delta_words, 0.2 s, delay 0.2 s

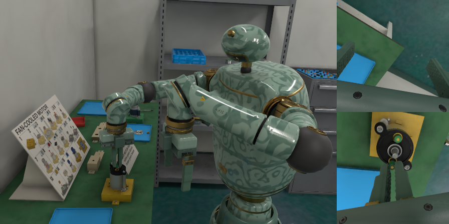R -155 532 944, 0 100 -1, 92 0 39, 9. L 40 403 675, 0 100 0, 34 0 -94, 110. Base. Camera 672, 2 33 94, 100 -5 0

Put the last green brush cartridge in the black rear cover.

R down 10 close 8 B500500500
